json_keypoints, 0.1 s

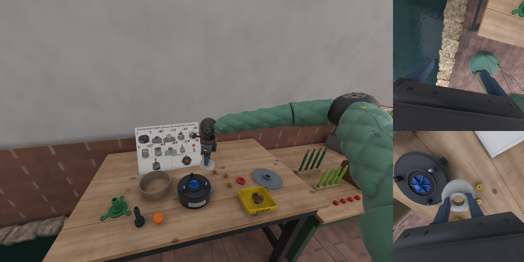R 738 -209 155, 0 0 -100, 86 -50 0, 39. L 387 578 342, 0 0 -100, 0 -100 0, 110. Base. Camera 149 -17 641, 88 -19 -44, -21 -98 0
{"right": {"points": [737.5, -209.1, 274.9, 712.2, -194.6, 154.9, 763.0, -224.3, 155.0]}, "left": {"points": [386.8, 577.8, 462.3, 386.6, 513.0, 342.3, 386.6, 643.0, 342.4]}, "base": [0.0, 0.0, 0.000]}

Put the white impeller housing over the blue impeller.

{"right": {"points": [706.4, -170.5, 285.7, 697.3, -165.5, 165.8, 714.6, -175.6, 165.7]}, "left": {"points": [386.7, 577.8, 462.1, 386.6, 513.0, 342.0, 386.5, 643.0, 342.2]}}
